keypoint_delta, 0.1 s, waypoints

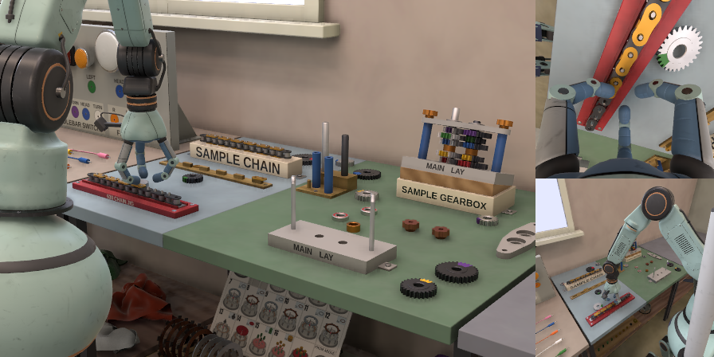R -252 442 1516, -1 100 1, 67 0 75, 31, tips 0 -24 133, 20 12 133, -20 11 132. Base. Camera 480, 0 28 96, 100 1 0

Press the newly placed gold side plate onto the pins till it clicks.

R498514500504500504497500498t500500500i500499499m500500500 B500500500
